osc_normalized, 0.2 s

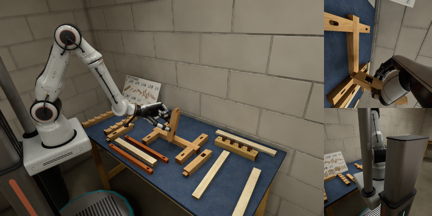R 598 -231 181, 37 -79 -49, 90 43 -2, 30, tips 22 42 176, 33 93 178, 10 93 177, -14 61 79, -31 59 72. Base. Camera 96 -1011 804, 45 76 -47, 83 -55 -10

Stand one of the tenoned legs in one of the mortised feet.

[0.000, -0.210, 0.007, -0.121, -0.064, -0.133, 0.78, 0.000, 0.000, 0.000, 0.000, 0.000, 0.000, 0.000, 0.000, 0.000, 0.000, 0.000, 0.000, 0.000, 0.000, 0.000, 0.000, 0.000, 0.000]
